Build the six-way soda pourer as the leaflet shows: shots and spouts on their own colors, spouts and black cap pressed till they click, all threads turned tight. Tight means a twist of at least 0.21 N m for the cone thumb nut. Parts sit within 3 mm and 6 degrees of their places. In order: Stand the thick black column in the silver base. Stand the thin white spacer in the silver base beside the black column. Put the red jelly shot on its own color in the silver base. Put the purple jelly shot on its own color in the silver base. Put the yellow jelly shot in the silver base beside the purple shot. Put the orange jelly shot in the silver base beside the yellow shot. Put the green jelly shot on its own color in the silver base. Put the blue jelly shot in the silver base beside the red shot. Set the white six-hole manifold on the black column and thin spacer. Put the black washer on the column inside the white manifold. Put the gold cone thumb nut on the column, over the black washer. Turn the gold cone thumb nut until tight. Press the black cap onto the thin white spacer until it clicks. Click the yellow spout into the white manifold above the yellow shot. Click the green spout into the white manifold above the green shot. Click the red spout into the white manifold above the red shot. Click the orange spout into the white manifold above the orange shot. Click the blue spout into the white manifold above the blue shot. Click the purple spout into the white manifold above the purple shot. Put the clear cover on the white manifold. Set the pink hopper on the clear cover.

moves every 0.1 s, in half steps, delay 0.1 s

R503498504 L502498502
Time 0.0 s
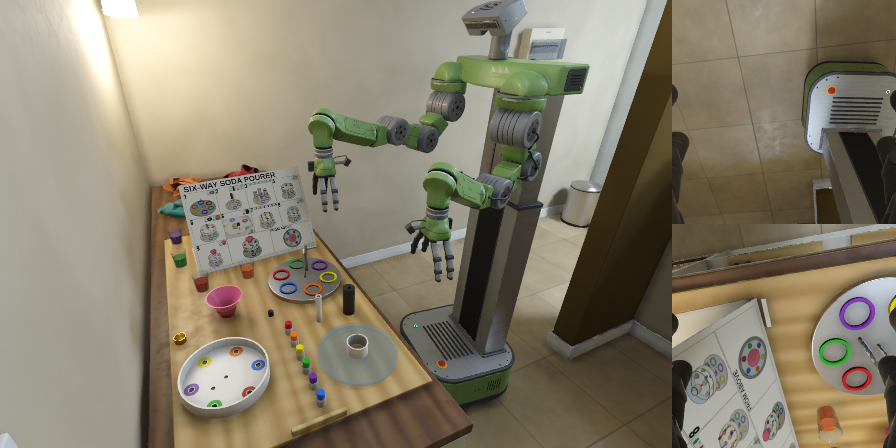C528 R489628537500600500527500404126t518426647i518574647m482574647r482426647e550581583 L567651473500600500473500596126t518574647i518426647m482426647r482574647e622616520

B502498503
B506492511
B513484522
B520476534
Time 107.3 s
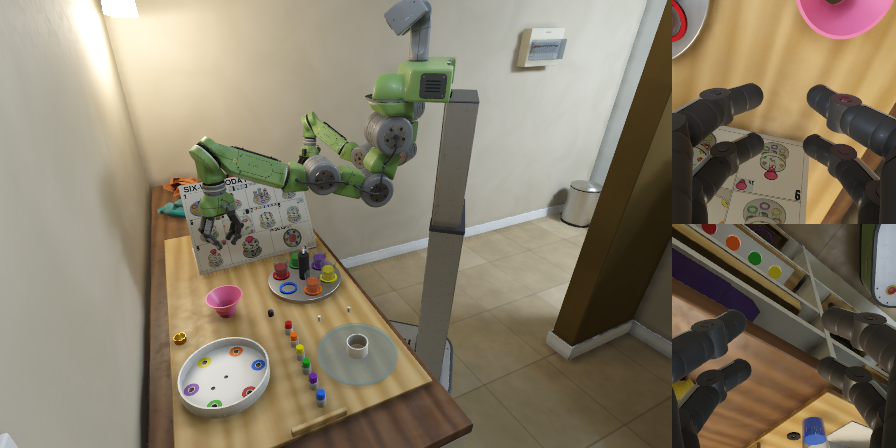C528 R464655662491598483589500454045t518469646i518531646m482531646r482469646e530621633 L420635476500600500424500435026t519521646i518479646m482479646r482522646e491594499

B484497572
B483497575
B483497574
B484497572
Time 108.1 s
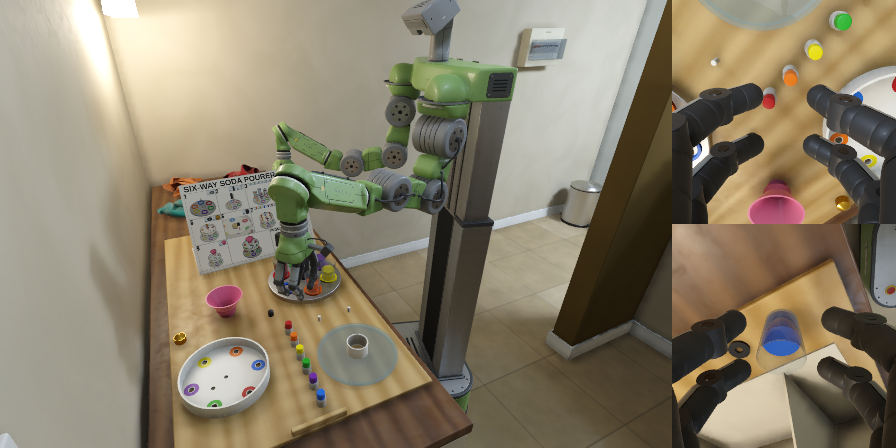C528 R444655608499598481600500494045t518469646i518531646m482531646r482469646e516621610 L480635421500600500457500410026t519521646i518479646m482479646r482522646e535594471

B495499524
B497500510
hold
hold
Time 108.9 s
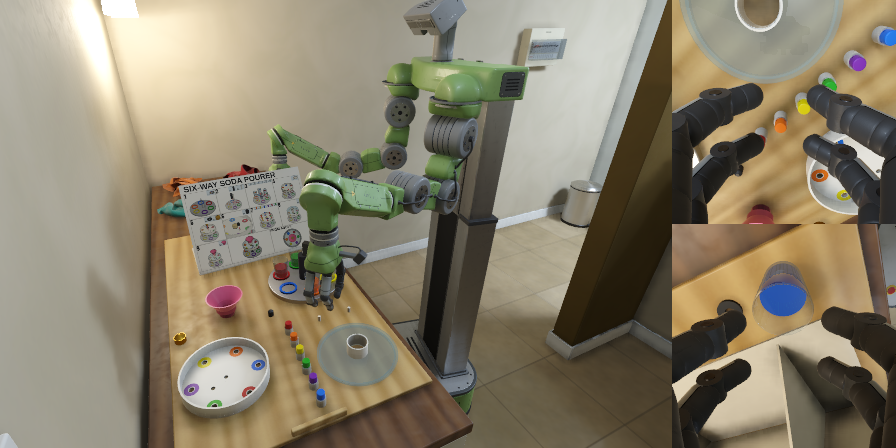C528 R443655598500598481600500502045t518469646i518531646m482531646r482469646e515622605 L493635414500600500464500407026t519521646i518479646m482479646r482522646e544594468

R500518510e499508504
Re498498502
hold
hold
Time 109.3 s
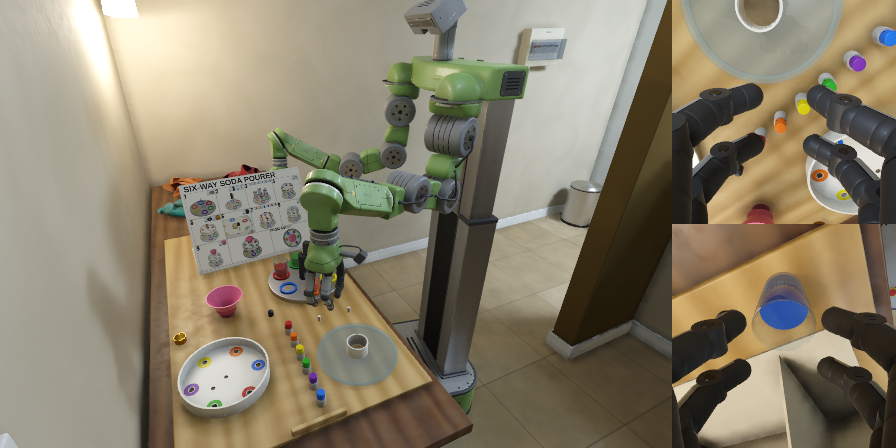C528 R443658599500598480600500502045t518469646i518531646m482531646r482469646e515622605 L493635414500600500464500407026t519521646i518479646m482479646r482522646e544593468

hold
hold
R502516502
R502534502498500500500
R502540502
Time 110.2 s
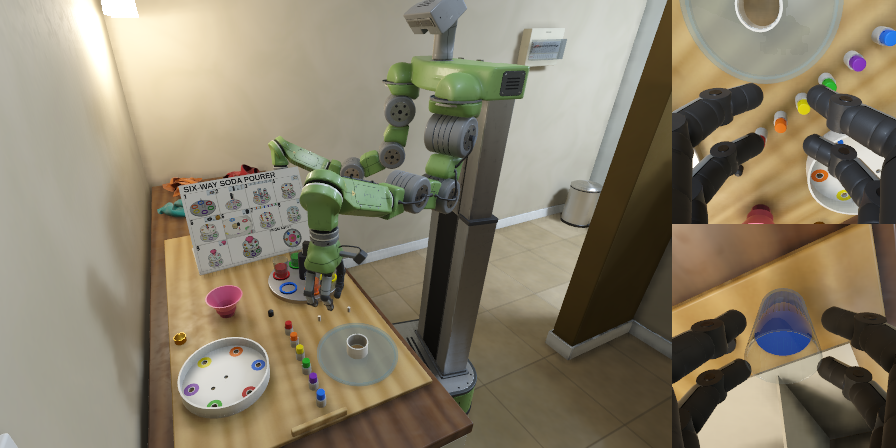C528 R443667599501598480600500502045t518469646i518531646m482531646r482469646e516628605 L493635414500600500464500407026t519521646i518479646m482479646r482522646e544593468

Rt500502500i500498500m500498500r500502500
Rt500508500i500492500m500492500r500508500
R502500502t500511500i500489500m500488500r500511500
Rt500511500i500489500m500488500r500511500
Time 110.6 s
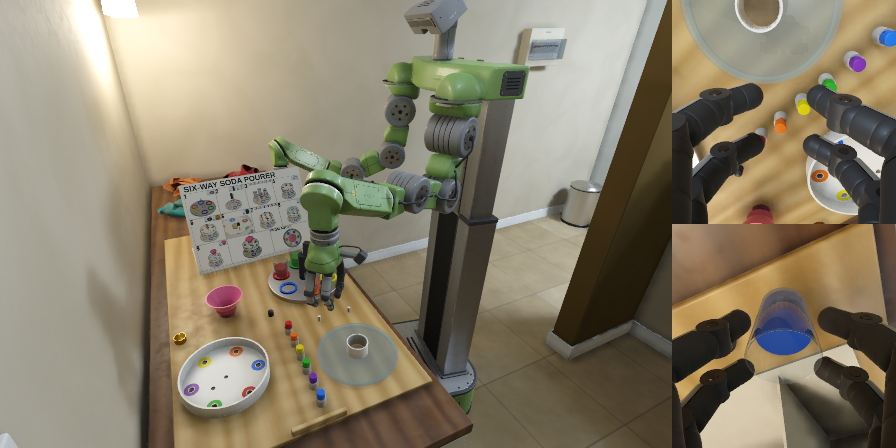C528 R443667599500598480600500502036t518475646i518527646m482526646r482473646e516628605 L493635414500600500464500407026t519521646i518479646m482479646r482522646e544593468

Rt501500500i500499500m500499500r500501500
Rt500502498i500495498m500495497r500504498
Rt500506497i500490496m500490495r500509496
Rt500508497i500488496m500488496r500512496
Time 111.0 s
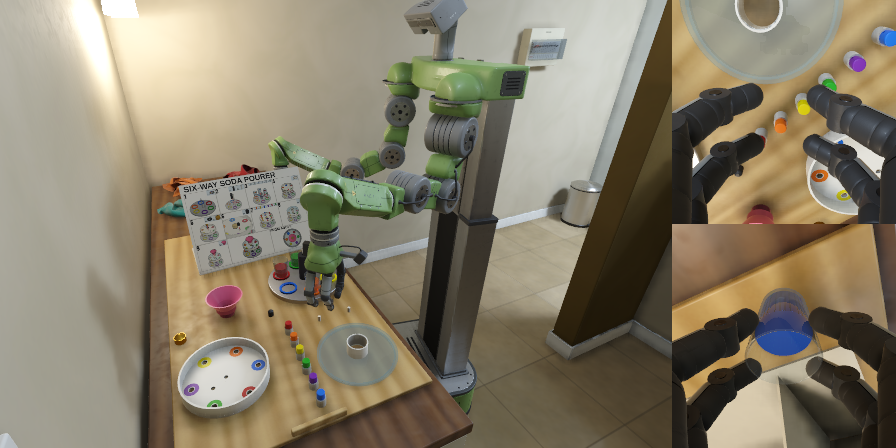C528 R443667599500598480600500502029t518478646i518523646m482522646r482477646e516628605 L493635414500600500464500407026t519521646i518479646m482479646r482522646e544593468

Ri500490497m500490497
hold
hold
R498468502
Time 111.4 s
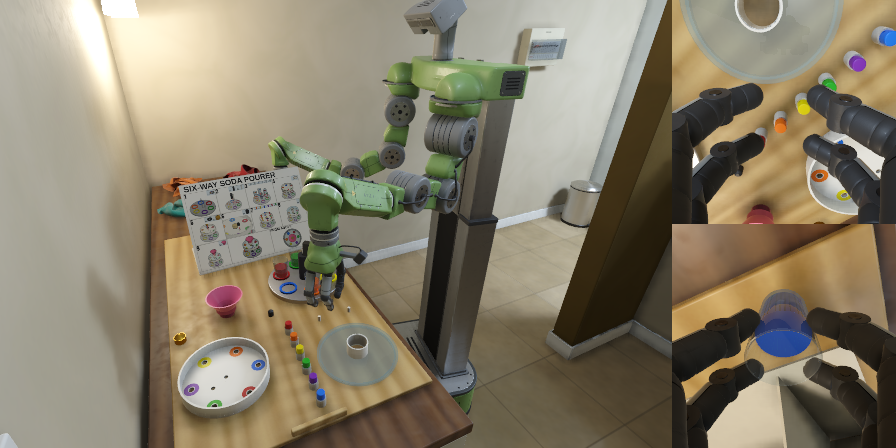C528 R443667599500598480600500502027t519479646i518522646m482521645r482478645e516628605 L493635414500600500464500407026t519521646i518479646m482479646r482522646e544593468

R492438501
R473418498500502500500
R457410497
R444406493500502500500
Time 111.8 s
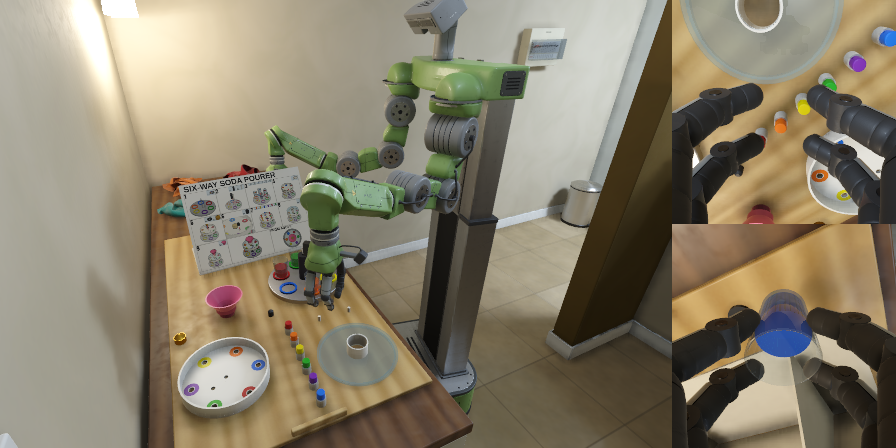C528 R437651599500598480600500501027t519479646i518522646m482521645r482478645e509616605 L493635414500600500464500407026t519521646i518479646m482479646r482522646e544593468

R439410487
R438410479500502502500
R443412471500504502500
R451410461
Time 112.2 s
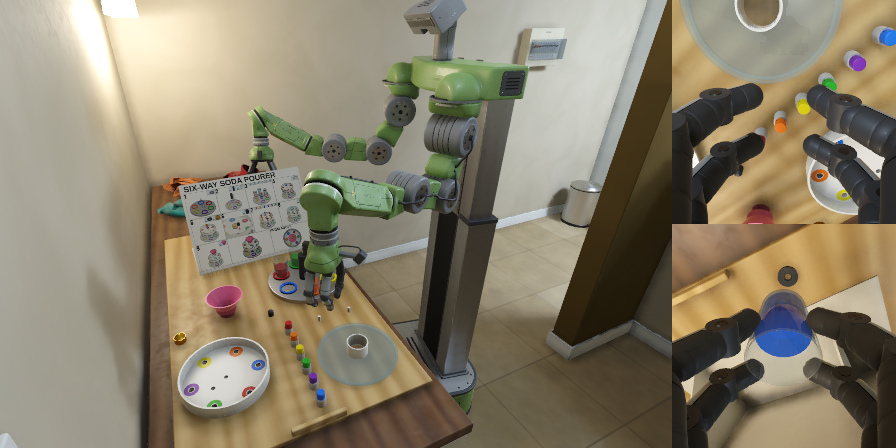C528 R425634595500598480600500499027t519479646i518522646m482521645r482478645e499603605 L493635414500600500464500407026t519521646i518479646m482479646r482522646e544593468

R458410452500504502500
R469410446
R478410441498502500500
R488412437498502500500
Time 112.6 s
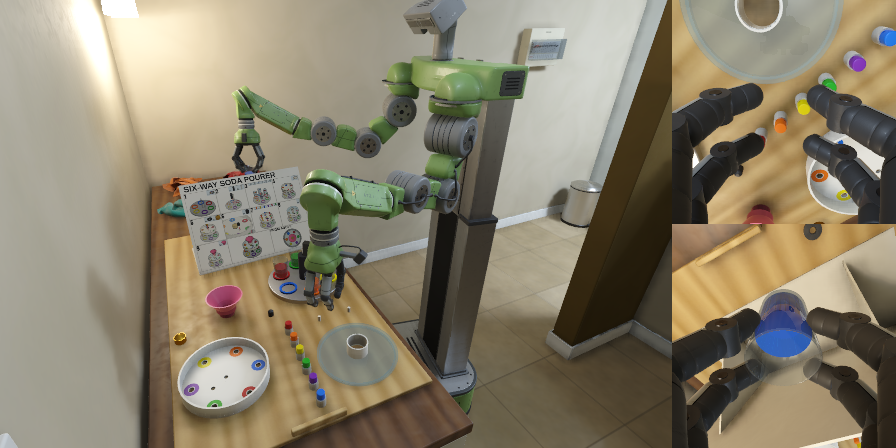C528 R416615584500598480600500497027t519479646i518522646m482521645r482478645e489585600 L493635414500600500464500407026t519521646i518479646m482479646r482522646e545593468

R498412434500504502500
R507418428500504502500
R514430421
R522458409498502500500
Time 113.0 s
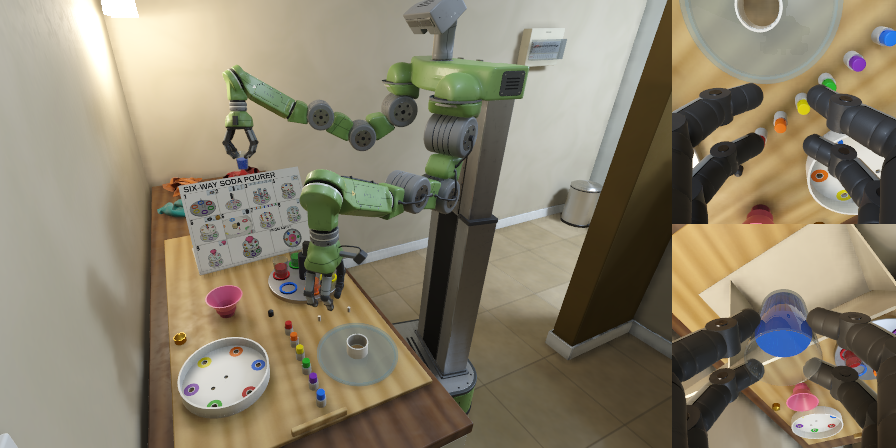C528 R415596566499598480600500495027t519479645i518522646m482521645r482478645e486566590 L493635414500600500464500407026t519521646i518479646m482479646r482522646e545593468

R531484400498504500500e514486449 Le496502499
R537508399e520506448
R540524405
R541542411500502500500
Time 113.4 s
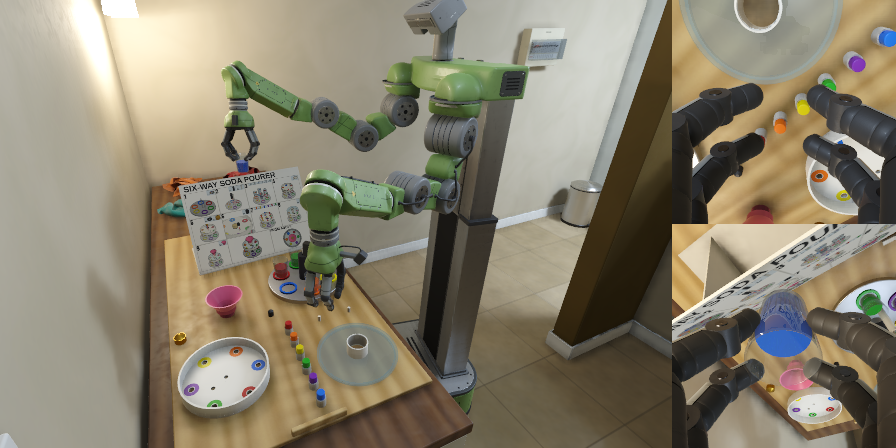C528 R421596547498598480600500493027t519479645i518522646m482521645r482478645e489565582 L493635414500600500464500407026t519521646i518479646m482479646r482522646e545594468

R541550416t499507498i501490497m501491498r501510497e523550456
R546558420498502500500
R546556422498502500500e526546461
R546556422
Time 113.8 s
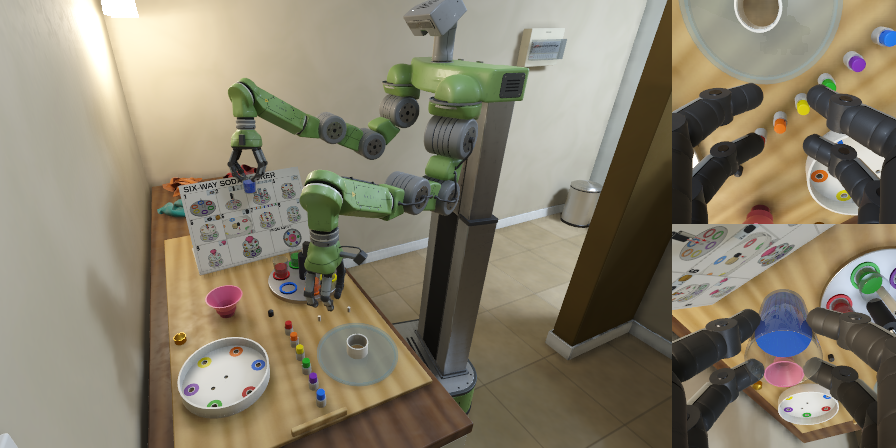C528 R431609526498598480600500491027t518479646i518522646m482521646r482478645e496578570 L493635414500600500464500407026t519521646i518479646m482479646r482522646e544594468

R548556421
R548558421500502500500
R549556423
R551556423
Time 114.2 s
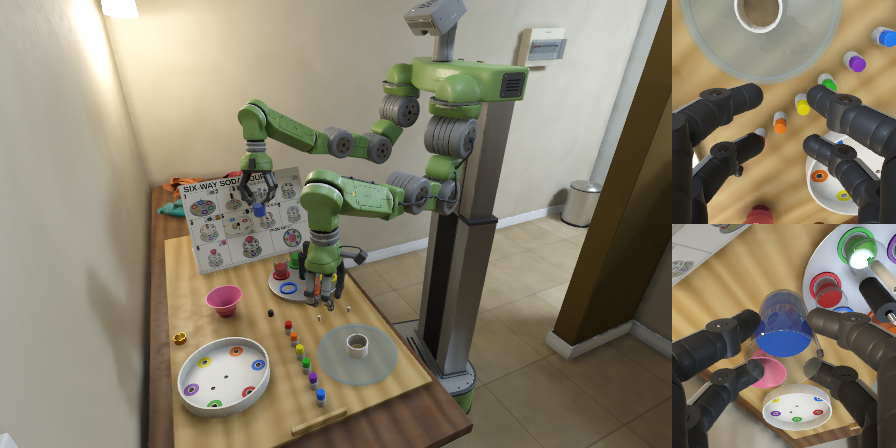C528 R440620510498598481600500490027t518479646i518522646m482521646r482478645e500586563 L493635414500600500464500407026t519521646i518479646m482479646r482522646e544594468

R553556425498502500500
R553556425
R553556425i501490497m501491497r501510497
R552560429i501490497m501491497r501510497
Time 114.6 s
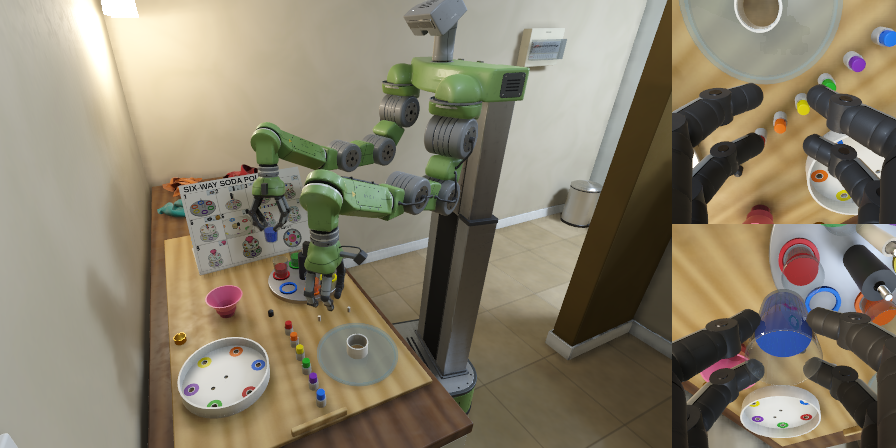C528 R451633493498598481599500489027t518479646i518522646m482521646r482478645e506596555 L493635414500600500464500407026t519521646i518479646m482479646r482522646e544594468

R549568436498502500500i501490497m501491497r501510497
R539578449i501490497m501491498r501510497
R529586463i501490497m501491498r501510497
R519576477i501490497m501491498r501510497
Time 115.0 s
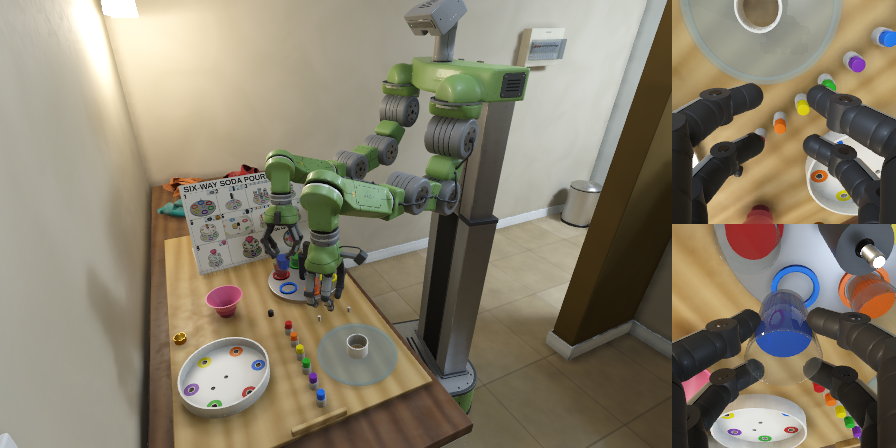C528 R460649479497598481599500488027t518479646i518522646m482521646r482478645e511603549 L493635414500600500464500407026t519521646i518479646m482479646r482522646e544594468

R512554488i501490497m501491497r501510497
R508528497i501490497m501491497r501510497
Ri501490497m501491497r501510497
Ri501490497m501491497r501510497
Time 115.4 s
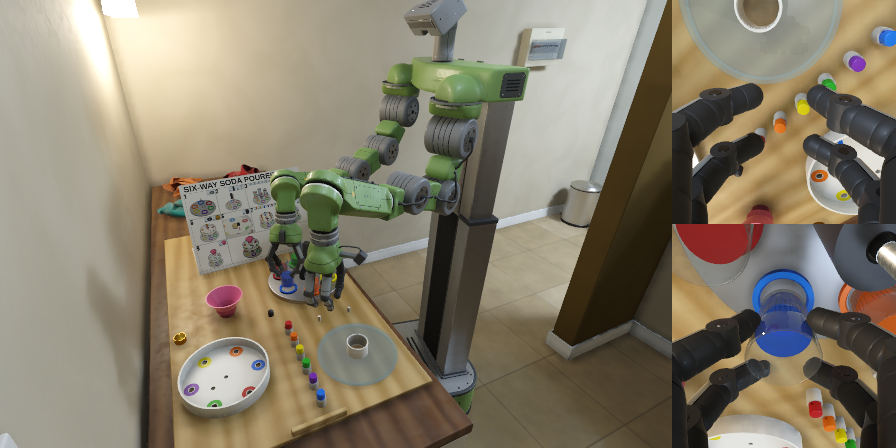C528 R462659476497598480599500488027t518479646i518522646m482521646r482478645e513608547 L493635414500600500464500407026t519521646i518479646m482479646r482522646e544594468

Ri501490497m501491497r501510497
Ri501490497m501491498r501510497
Ri501490497m501491498r501510497
Ri502490497m502491498r502510497
R501496504i502490497m502491497r502510497
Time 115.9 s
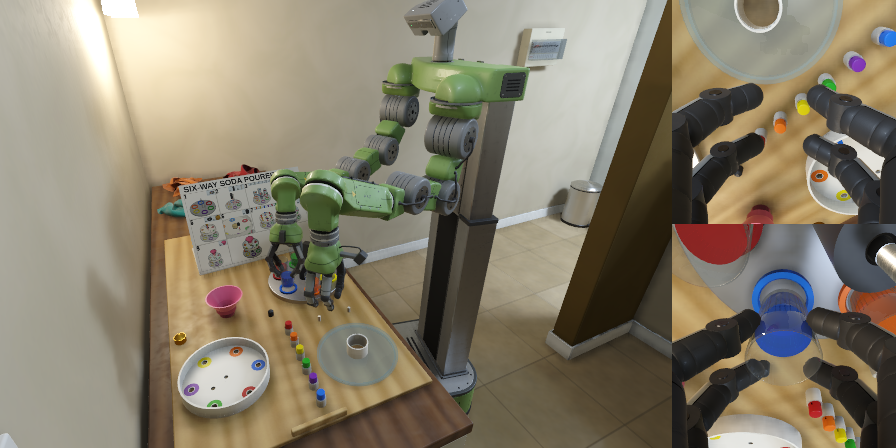C528 R462659476497598480599500488027t518479646i518522646m482521646r482478645e513608548 L493635414500600500464500407026t519521646i518479646m482479646r482522646e544594468

Ri502490497m502491497r502510497
Ri502490497m502491497r502510497
Ri502490497m502491497r502510497
Ri502490497m502491497r502510497
R503502504i502490497m502491497r502510497
R503510504i502490497m502491497r502510497
R503518504500500498500i502490497m502491497r502510497
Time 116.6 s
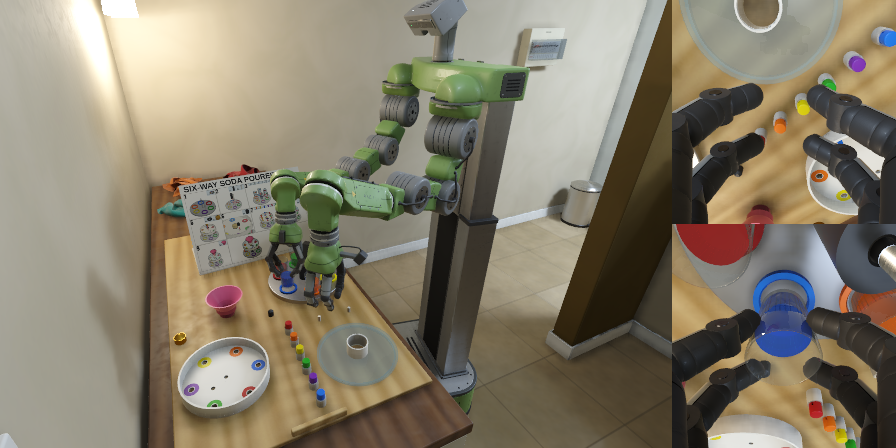C528 R462660476497598480599500488027t518479646i518522646m482520646r482478645e513608548 L493635414500600500464500407026t519521646i518479646m482479646r482522646e544594468

R503518504i502490497m502491497r502510497
R501512504i502490497m502491498r502510497
Ri502490497m502491498r502510497
Ri502490497m502491498r502510497
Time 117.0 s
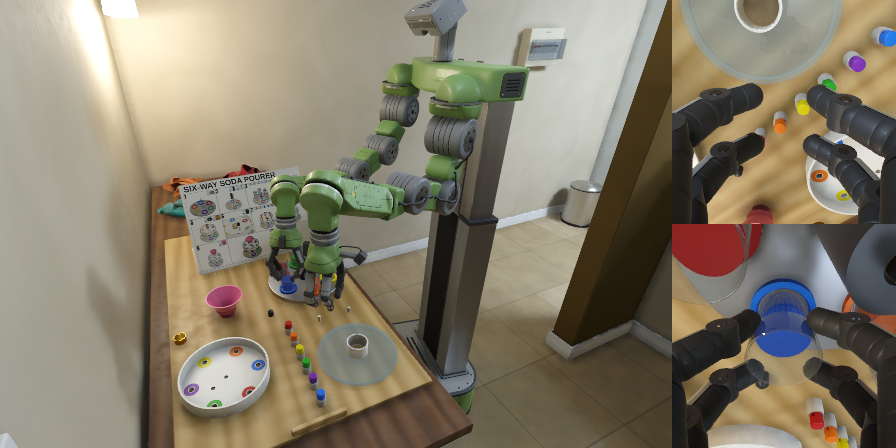C528 R462663476498598480599499488027t518479646i518522646m482521646r482478645e513609548 L493635414500600500464500407026t519521646i518479646m482479646r482522646e544594468

Ri502489497m502491497r502510497
Ri502490497m502491497r502510497
Ri502490497m502491497r502510497
Rt500505499i501492498m501493498r501508498
Rt500502499i500497499m500498499r500503499
Rt500499500i500501500m500501500r500499500
Rt500499500i500501500m500501500r500499500
Rt500498500i500502500m500501500r500498500
Rt500497500i500502500m500502500r500498500
Rt500496500i500504500m500504500r500496500
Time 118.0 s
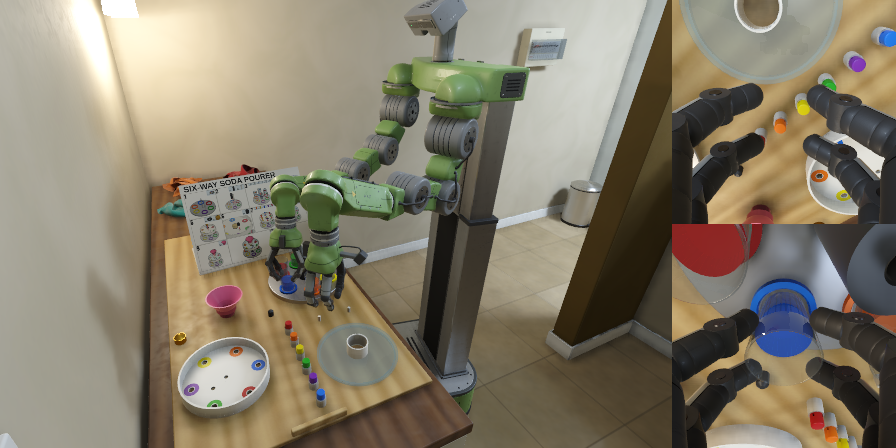C528 R462663476498598480599499488031t519477646i518524646m482523646r482476646e513609548 L493635414500600500464500407026t519521646i518479646m482479646r482522646e544594468

Ri500503500
Rt500499500i500501500m500502500r500499500
Rt500499500i500501500m500502500r500499500
R502492502t500498500m500502500 L500500502500498500500
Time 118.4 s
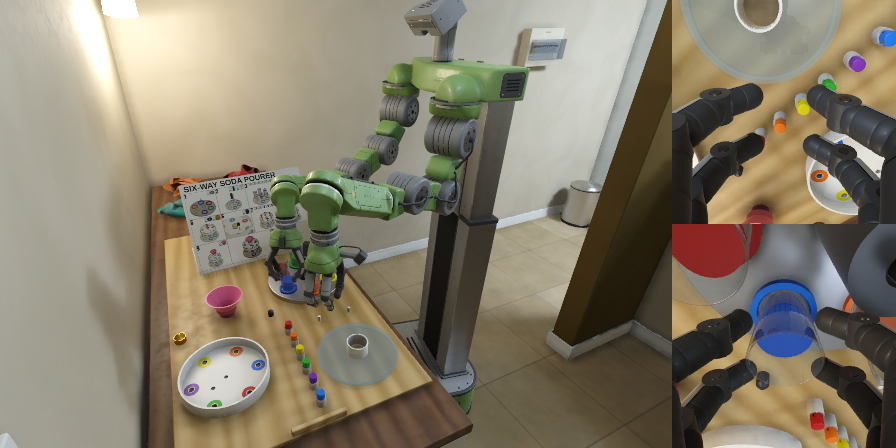C528 R462663476498598480599499488037t519474646i518527646m482526646r482473646e513609548 L493635414500600500464500407026t519521646i518479646m482479646r482522646e544594468

R502468502t500498501r500499501 L492506499500482502500
R501440504i500501501m500502501r500499501 L481516497499462504500t500498500i500502500m500502500r500498500
R494420513 L471526496499444504500t500497499i500504499m500505499r500495499
R484410525r500499500 L465530493499434506500t500499500i500501500m500502500r500498500
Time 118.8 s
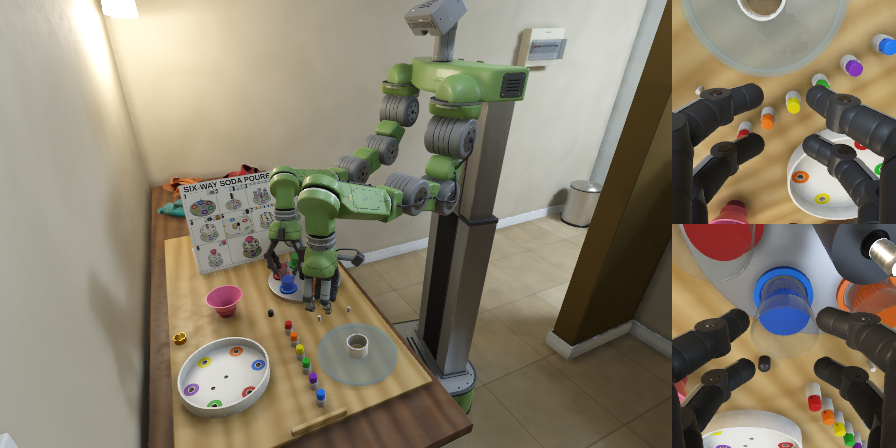C528 R462655477498598480599499488041t519471647i518528646m482529647r482472647e513607548 L490638413499600500483500402024t519520646i518480646m482480646r482521646e543594467

R465416546502500500500 L462532492499428506500t500497499i500504499m500505498r500495498
R448430567504500499500 L460532492499428506500t500492498i500511497m500511496r500489496
R441442578504500499500 L461532494501428508500t500499500i500501500m500501500r500498500e478514491
R442446582504500499500 L461532494502426510500t500503501i500496501m500495502r500504502e480518489
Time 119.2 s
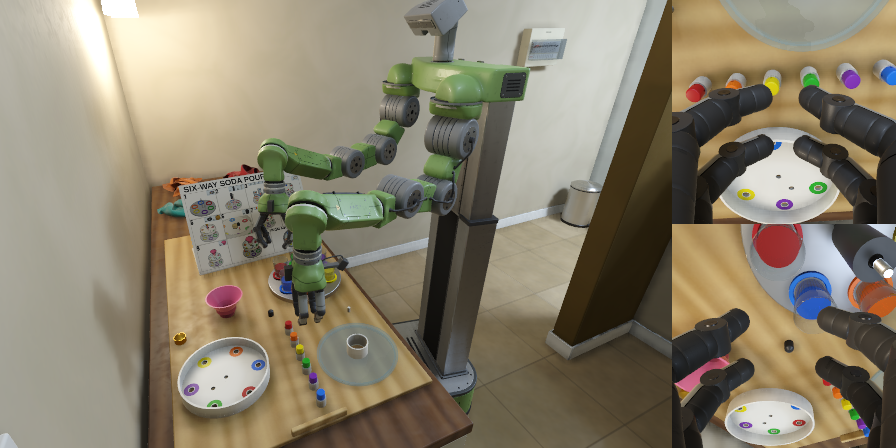C528 R451637489498598481599500488041t519471647i518529647m482529647r482471647e506598552 L480646410495600499542501409011t518514645i518487644m482488644r482512644e538596465

R446446583504500499500 L462532492504426510500e480514487
R448444583504500499500 L462532492503428508500t500502501i500496501e477516485
R453448584504500499500 L464534491503428508500
R453446586504500499500 L462534492504428510500
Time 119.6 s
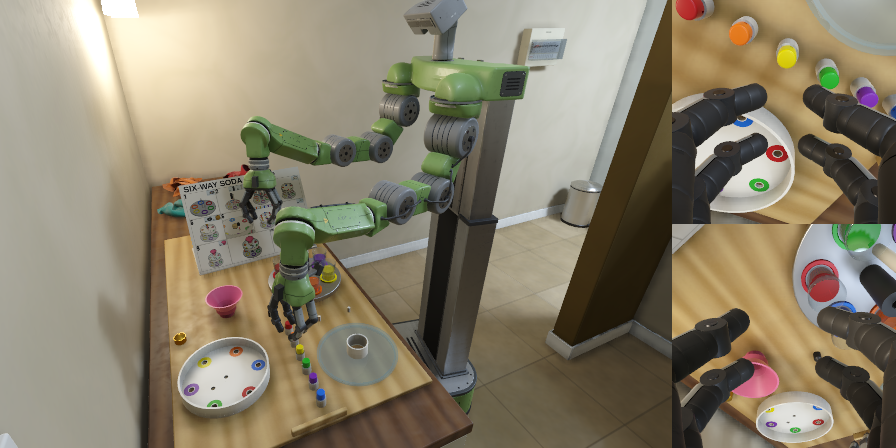C528 R441627505498599483599500488041t519471647i518529647m482529647r482471647e501592558 L472653408491600498579506439022t519519646i518481646m482481646r482518646e535598463

R456446590504500499500 L462532492506428509500e478504489
R460446591504500501500 L462532492506428509500r500501500e476508488
R464446593504500501500 L463530494506430511500e478506487
R466446594504500499500 L465528493508434511500e478500487
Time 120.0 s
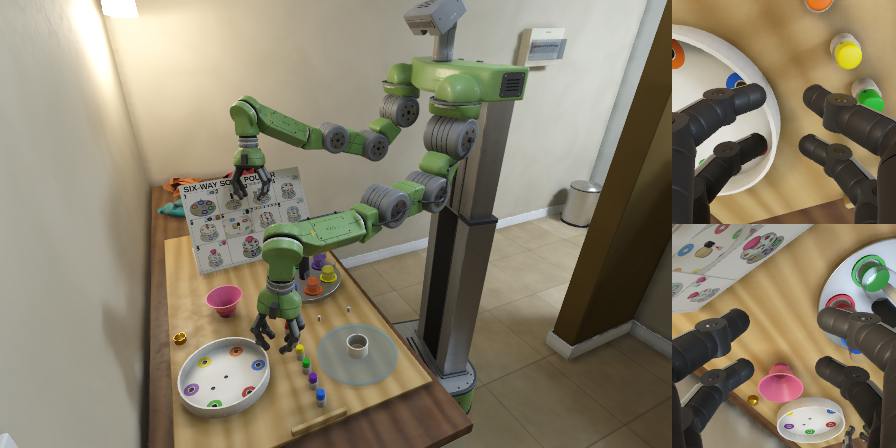C528 R431616524498599485599500488041t519471647i518529647m482529647r482471647e496583566 L463661406487599496599513489022t519519647i518481646m482481646r482519646e530599461

R471446596504500499500 L473522494507446509500e480502489
R475452597504500499500 L481516497505460505500e485506492
R480462602504500499500 L490508500501478504500
R482476606504500499500e489478544
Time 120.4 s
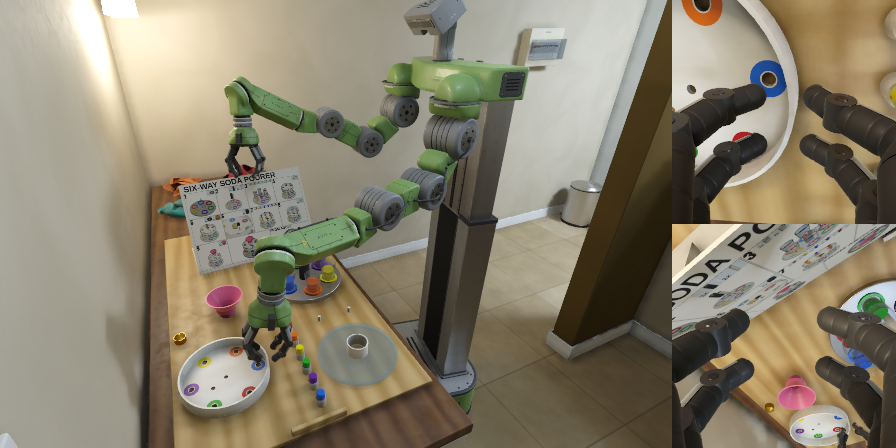C528 R423604547499599488599500488041t519471647i518529647m482529647r482471647e493570579 L457666404484599495595517526022t519519647i518481646m482481646r482519646e526600458

R487492611506500499500e489496546
R491504611e495506547
R497518610504500499500e502512548
R501526609504500499500e506518548 Le496498499
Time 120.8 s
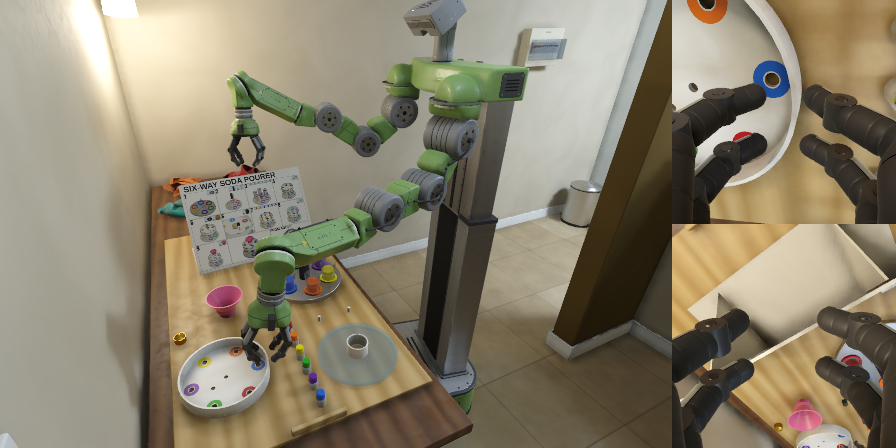C528 R421604568499600490599500488041t519471647i518529647m482529647r482471647e492570587 L457666404483598495595518526022t519519647i518481646m482481646r482519646e526601459

R507532608506500499500
R511536606
R517538605504500499500
R521538604504500499500
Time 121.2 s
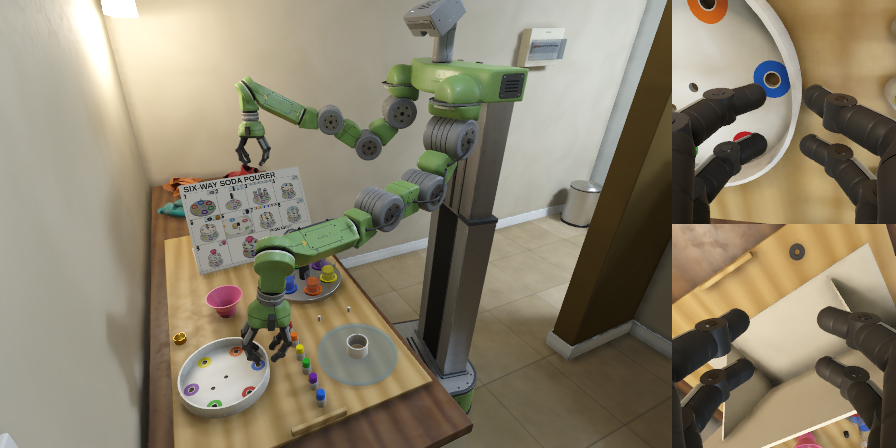C528 R422612591499600493599500488041t519471647i518529647m482529647r482471647e495574597 L457666404483598495595518526022t519519647i518481646m482481646r482519646e526601458

R526538601504500499500
R528538601504500499500
R532538600504500499500
R536538600506500499500
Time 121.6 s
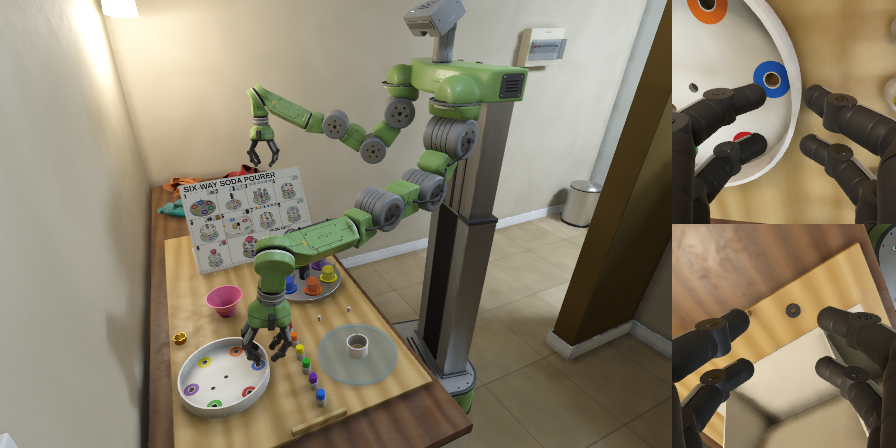C528 R427620613499600495599500488041t519471647i518529647m482529647r482471647e500581607 L457666404483598495595518526022t519519647i518481646m482481646r482519646e526601458

R540538597
R542538597504500499500
R543538594504500499500
R544536586504500499500
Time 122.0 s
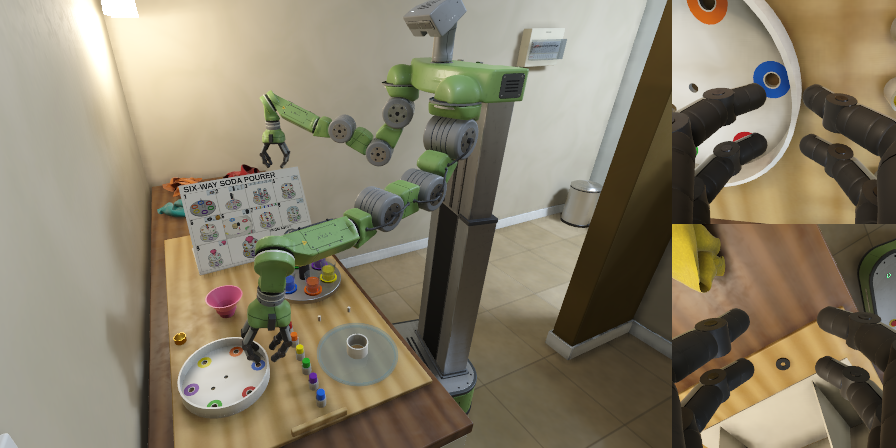C528 R437630636500600498599500488041t519471647i518529647m482529647r482471647e508588616 L457666404483598495595518526022t519519647i518481646m482481646r482519646e526601458

R538530571
R529520552
R516510526502500500500
R507502507
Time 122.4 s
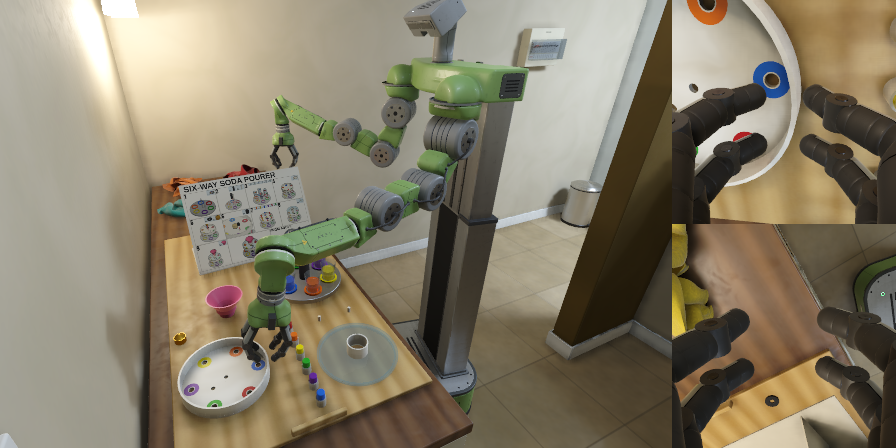C528 R442634648500600499599500488041t519471647i518529647m482529647r482471647e512591620 L457666405483598495595518526022t519519647i518481646m482481646r482519646e526601458

R502498500
hold
hold
hold
hold
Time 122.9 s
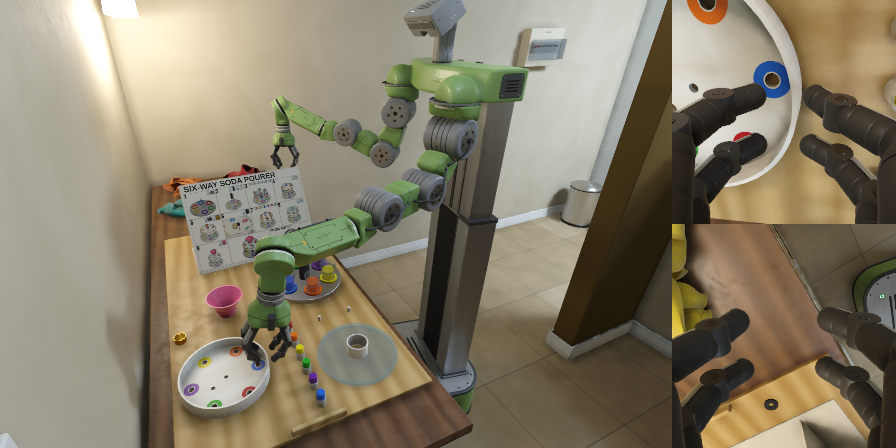C528 R443635648500600500599500488041t519471647i518529647m482529647r482471647e512592620 L457666404483598495595518526022t519519647i518481646m482481646r482519646e526601458

R504500499
hold
hold
hold
Re494512501 L506516501e498496498
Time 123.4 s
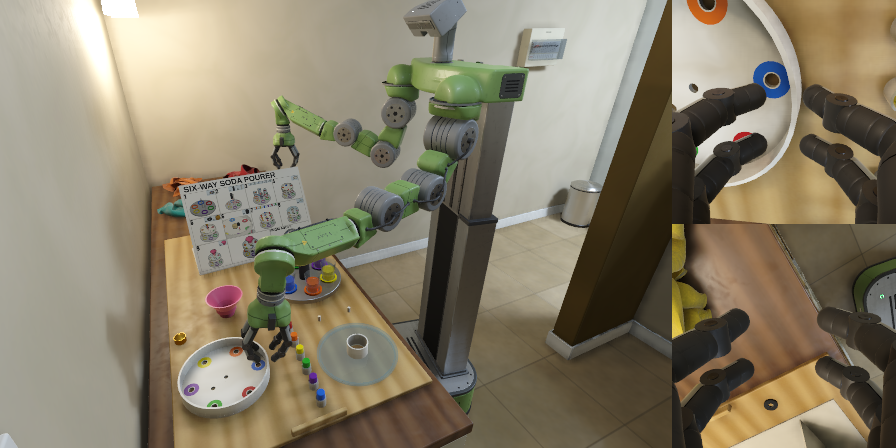C528 R443635648500600500599500488041t519471647i518529647m482529647r482471647e512592620 L457666404483598495595518526022t519519647i518481646m482481646r482519646e526601458

L508534501
L506538501
L502530500
L502518502
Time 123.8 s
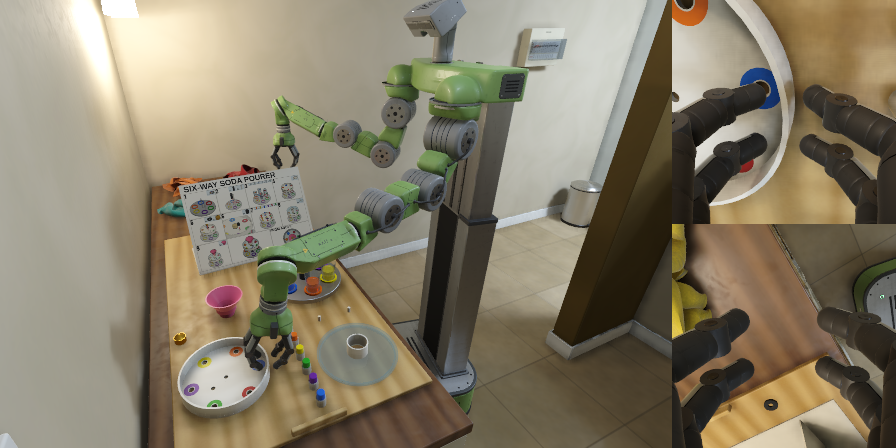C528 R443635648500600500599500488041t519471647i518529647m482529647r482471647e512593620 L458673404483598495595518526022t519519647i518481646m482481646r482519646e527602458

L504506501
hold
Lt500497500i500502500m500502500r500498500
Lt500495500i500504500m500504500r500495500
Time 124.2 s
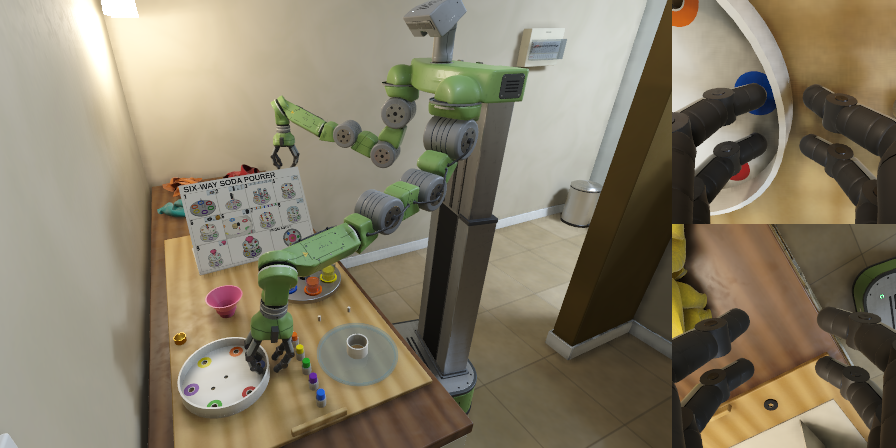C528 R443635648500600500599500488041t519471647i518529647m482529647r482471647e512593620 L458674404483598495595518526022t519519647i518481646m482481646r482519646e527603458

Lt500495500m500504500
Lt500495500i500504500m500504500r500495500
R502498500 Lt500495500i500504500m500505500r500495500
Lt500495500r500495500
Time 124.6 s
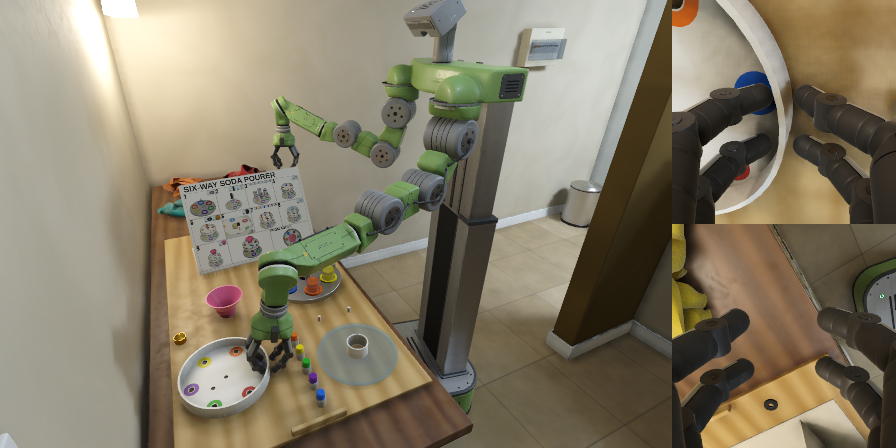C528 R443635648500600500599500488041t519471647i518529647m482529647r482471647e512593620 L458674404483598495595518526011t519512647i518485646m482486646r482514646e527603458

Lt500495500i500504500m500505500r500495500
L502498502t500495500i500504500m500505500r500495500
Lt500501500i500504501m500505500r500495500
Lt500501500i500504501m500501500r500495500
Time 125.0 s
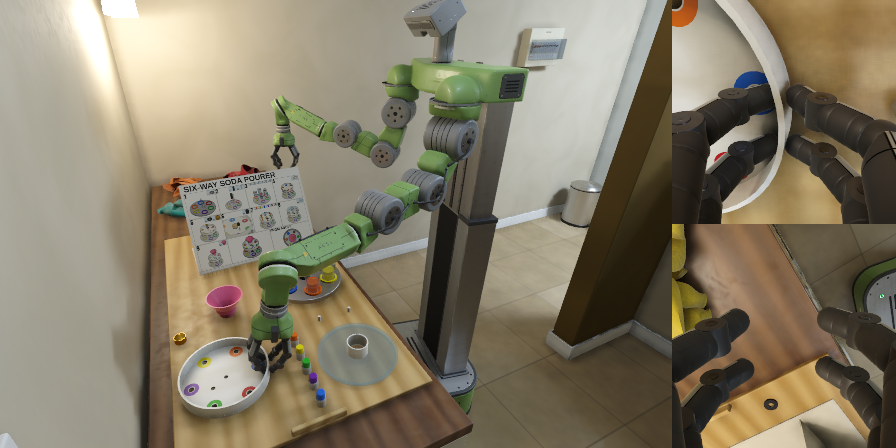C528 R443635648500600500599500488041t519471647i518529647m482529647r482471647e512593620 L458674404483598495595518526002t519508647i518490647m482490647r482508647e527603458

Lt500498499i500501500m500501499r500499499
Lt500482492i500521488m500523488r500477487
Lt500469481i500539471m500540471r500460470
Lt500466475i500545462m500546461r500455461
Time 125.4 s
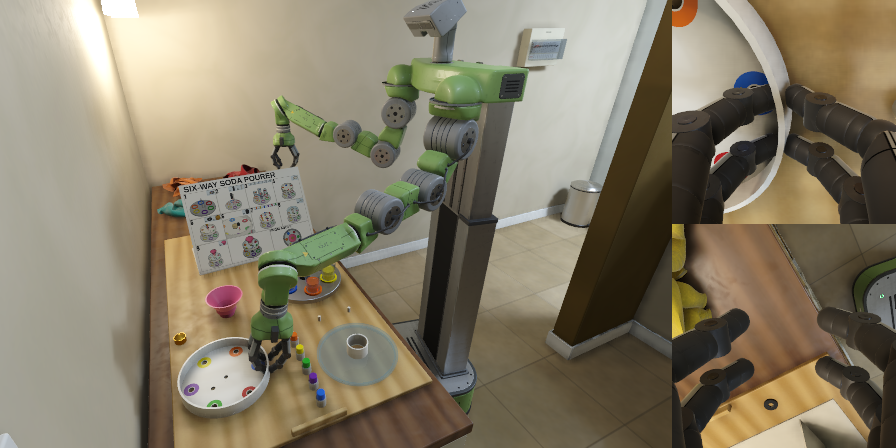C528 R443635648500600500599500488041t519471647i518529647m482529647r482471647e512593620 L458674404483598495595518526000t519506646i518492646m482492646r482506646e526603458

Lt500467475m500546460
Li500545460m500547459r500456461
Lt499467475i500546459m500547458
Lt499466473i500548456m500549455r500454457
Lt499465473i500548455m500549454r500453456
hold
